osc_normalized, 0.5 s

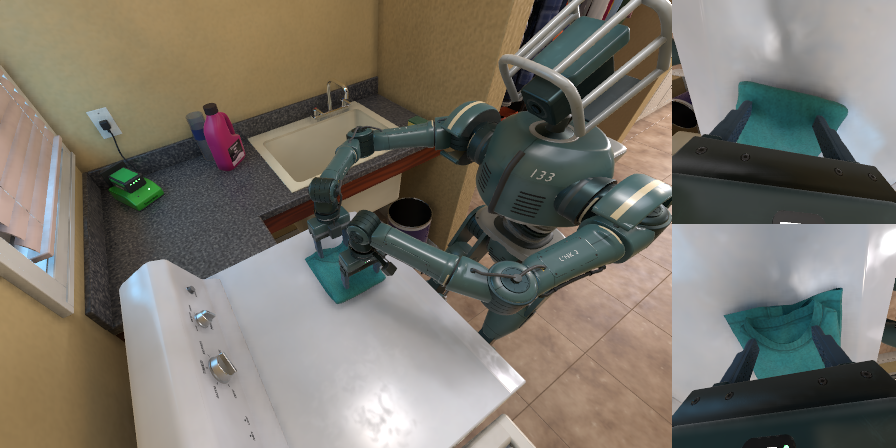R 529 -204 983, 0 8 -100, -100 1 0, 74. L 512 -77 981, 0 -8 -100, 100 0 0, 86. Base. Camera 761 340 1686, -29 -64 -71, -87 48 -8

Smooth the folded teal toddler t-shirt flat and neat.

[-0.085, 0.024, 0.002, -0.001, -0.004, 0.000, 0.50, 0.053, -0.008, 0.004, 0.000, 0.001, -0.005, 0.45, 0.000, 0.000, 0.000]
